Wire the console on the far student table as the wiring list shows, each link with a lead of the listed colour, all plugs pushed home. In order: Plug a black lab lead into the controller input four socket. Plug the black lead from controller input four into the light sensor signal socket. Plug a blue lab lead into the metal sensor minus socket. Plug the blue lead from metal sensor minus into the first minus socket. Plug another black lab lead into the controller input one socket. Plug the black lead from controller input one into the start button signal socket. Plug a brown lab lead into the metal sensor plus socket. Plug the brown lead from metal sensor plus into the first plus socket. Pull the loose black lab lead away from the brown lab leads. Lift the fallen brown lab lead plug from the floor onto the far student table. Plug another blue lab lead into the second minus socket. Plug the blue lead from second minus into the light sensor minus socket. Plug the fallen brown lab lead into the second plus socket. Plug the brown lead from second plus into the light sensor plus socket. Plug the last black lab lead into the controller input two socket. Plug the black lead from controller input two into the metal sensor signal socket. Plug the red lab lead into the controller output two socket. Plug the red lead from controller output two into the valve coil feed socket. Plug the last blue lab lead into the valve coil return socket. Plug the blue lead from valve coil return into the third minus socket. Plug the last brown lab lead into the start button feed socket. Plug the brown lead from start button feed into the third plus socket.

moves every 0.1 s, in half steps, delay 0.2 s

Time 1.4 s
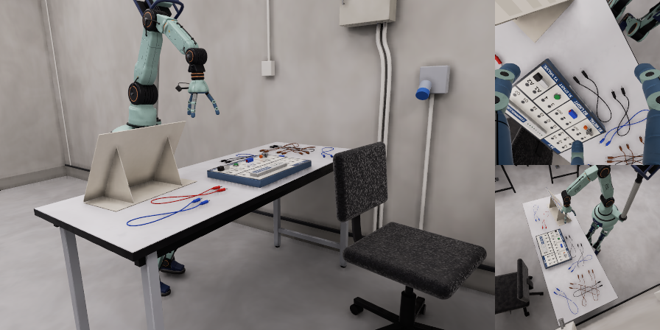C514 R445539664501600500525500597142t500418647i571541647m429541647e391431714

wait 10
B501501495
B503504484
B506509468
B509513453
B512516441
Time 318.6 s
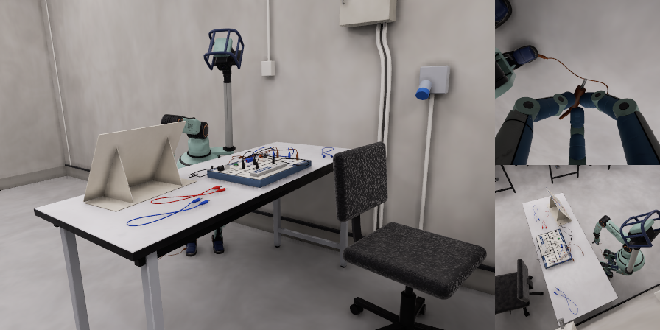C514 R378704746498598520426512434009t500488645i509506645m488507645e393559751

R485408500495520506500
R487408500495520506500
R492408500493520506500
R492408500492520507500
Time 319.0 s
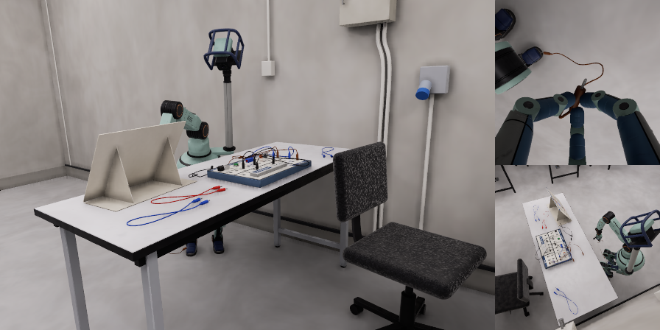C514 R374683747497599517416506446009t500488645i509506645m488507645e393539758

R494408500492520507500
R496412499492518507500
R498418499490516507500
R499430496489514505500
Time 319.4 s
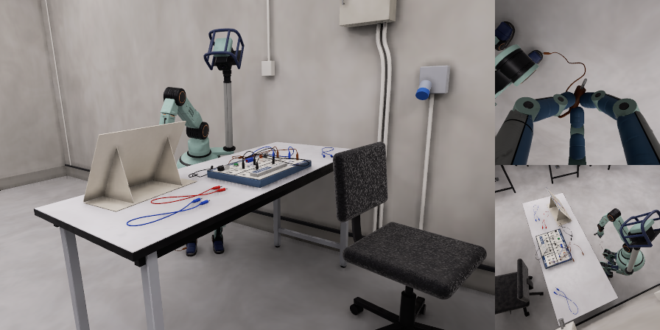C514 R372663747494599511409499459009t500488645i509506645m488507645e396522769

R500442494490512503500
R500450492492510502500
R501454489493508504500
R502454487491508505500
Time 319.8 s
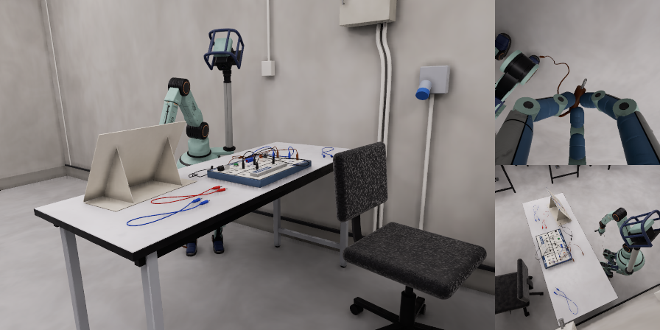C514 R372647746491600503405492470009t500488645i509506645m488507645e401510780

R503452489490508503500
R501452489490510503500
R501454489490510503500
R503454489490508503500
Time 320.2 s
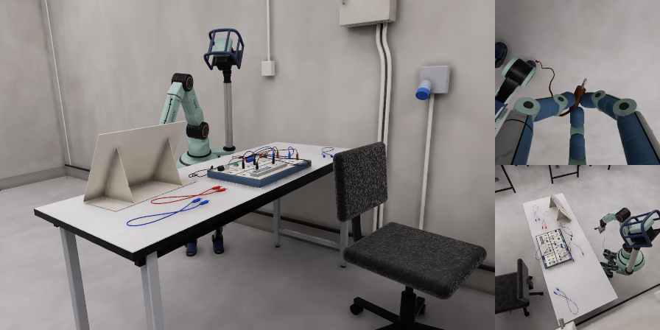C514 R372637744488599497404488476009t500488645i509506645m488507645e405504788

R503454489489508503500
R503452489488510502500
R501452489488510502500
R500466492492506502500
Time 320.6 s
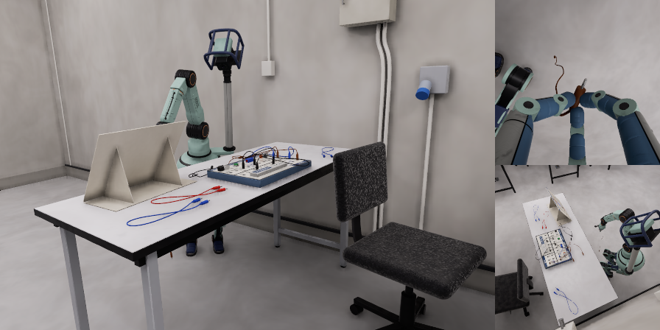C514 R373626741485598490403484484009t500488645i509506645m488507645e409499796

R501486496
hold
hold
hold
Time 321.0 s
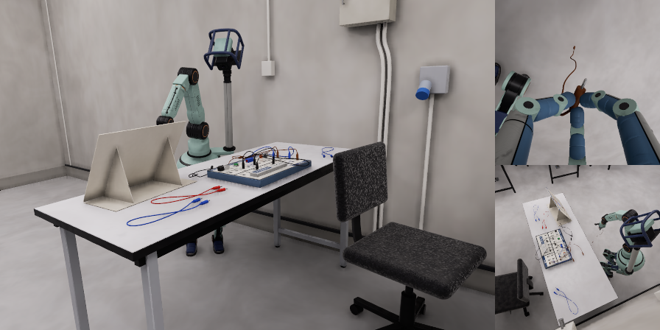C514 R373619739484597485402482490009t500488645i509506645m488507645e411496802

hold
hold
hold
hold
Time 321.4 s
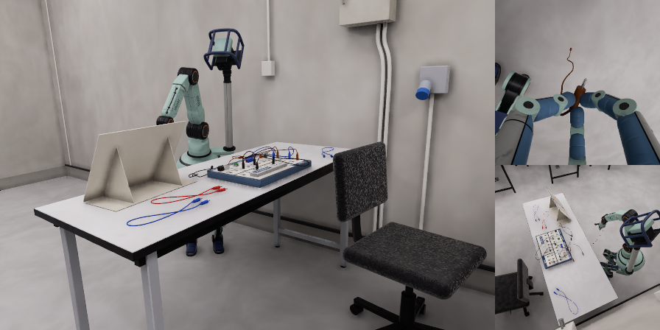C514 R373619739484598485402482490009t500488645i509506645m488507645e411496802

hold
hold
hold
hold
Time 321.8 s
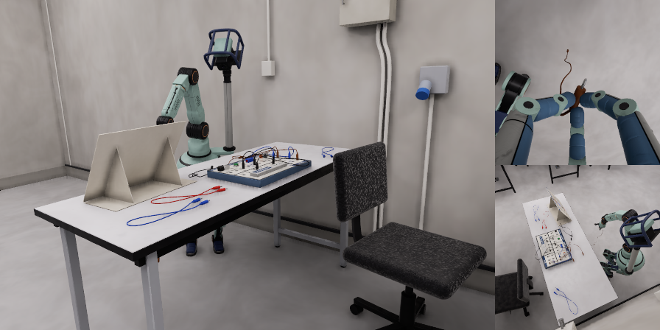C514 R373619739484598485402482490009t500488645i509506645m488507645e411496802

hold
hold
hold
hold
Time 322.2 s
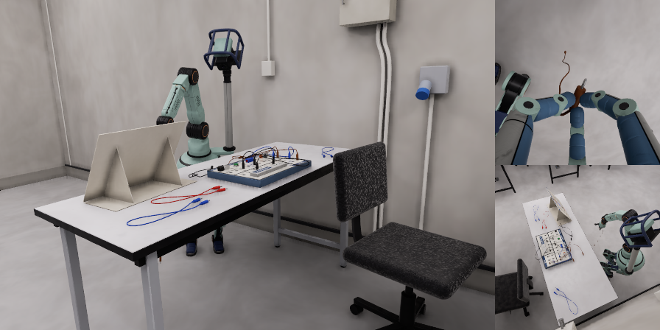C514 R373619739484598485402482490009t500488645i509506645m488507645e411496802

hold
hold
hold
hold
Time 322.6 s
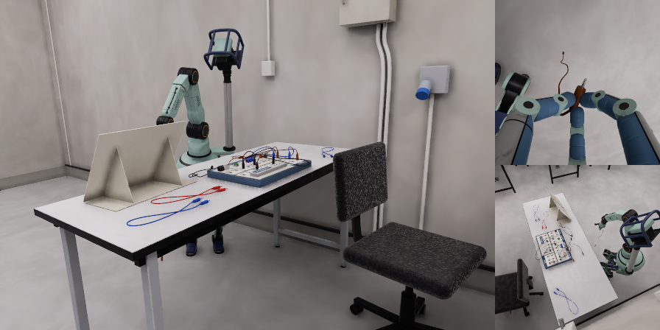C514 R373619739484598485402482490009t500488645i509506645m488507645e411496802

hold
hold
hold
hold
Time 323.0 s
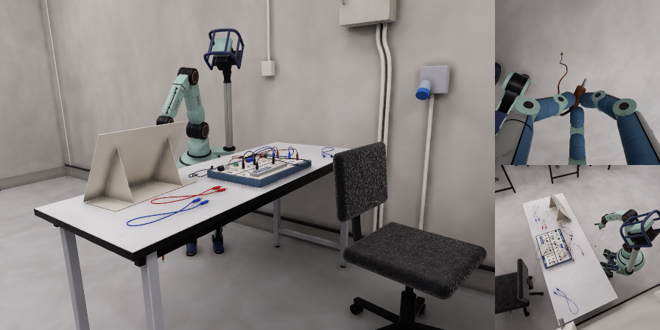C514 R373619739484598485402482490009t500488645i509506645m488507645e411496802

hold
hold
R500496500
R500488500e501490504
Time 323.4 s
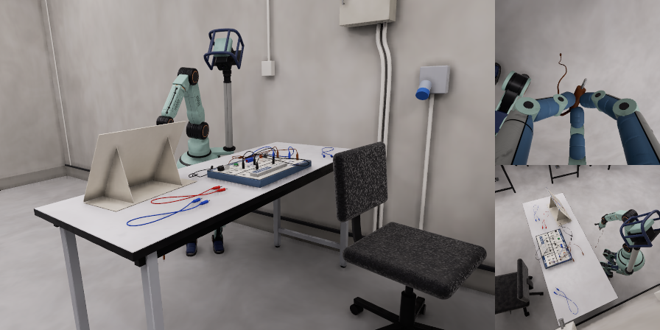C514 R373619739484598485402482490009t500488645i509506645m488507645e411496802

R500480500e499480504
R500470500e497470505
R501460502e496464507
R499452502e497458509
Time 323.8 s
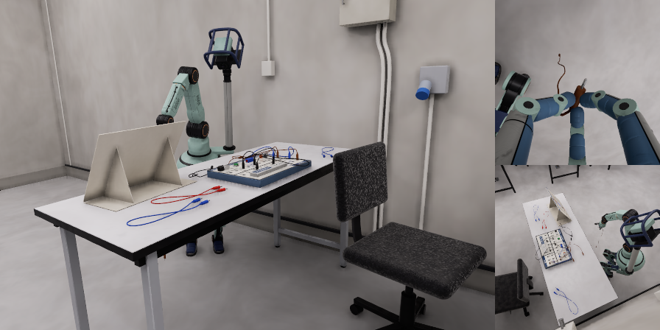C514 R373617739484597485402482490009t500488645i509506645m488507645e411494802

R498446501e498456513
R499452498498500501500e497458509
R500458500e495458504
R500462500e494458500
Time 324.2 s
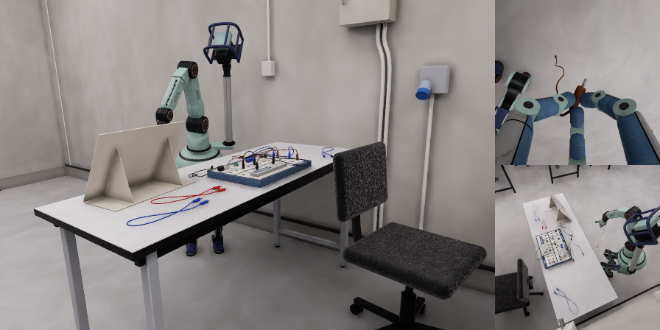C514 R373607740484598485402482490009t500488645i509506645m488507645e411485805

R501458498e494458500
R502458499e494458502
R500460500e494458500
R499460498e494458500
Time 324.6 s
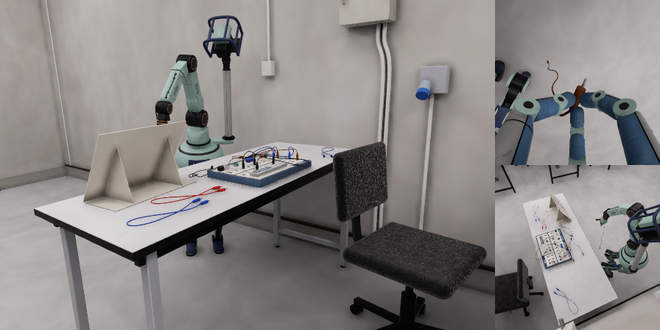C514 R373597739483597484402482490009t500488645i509506645m488507645e410476805

R499458498e496458501
R500462500e496460499
R500460500e496460501
R500460500e498462501
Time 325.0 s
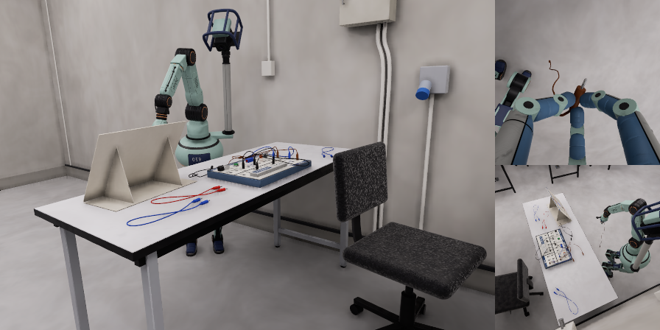C514 R373588739483597484402482490009t500488645i509506645m488507645e409467806

R500462500e498462499
R499462498e498460499
R499460498e498460501
R502458499e498460501
